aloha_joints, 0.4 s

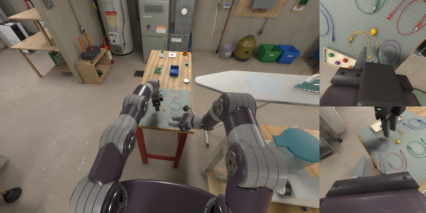R joints -3 35 40 87 104 50 21, 508 -3 106, 33 76 -56, 92 -40 1, 36. L joints -6 78 2 39 4 55 -71, 655 110 51, 11 -6 -99, -97 -24 -9, 36. Torso joints 771. Camera 22 10 792, 65 8 -75, 13 -99 0
[-0.113, 1.354, 0.030, 0.677, 0.063, 0.965, -1.248, 0.38, -0.045, 0.615, 0.698, 1.514, 1.807, 0.869, 0.358, 0.39, 0.771]

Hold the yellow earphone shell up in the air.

[-0.156, 1.366, 0.025, 0.663, 0.043, 0.936, -0.535, 0.38, -0.044, 0.615, 0.698, 1.514, 1.806, 0.869, 0.358, 0.39, 0.771]
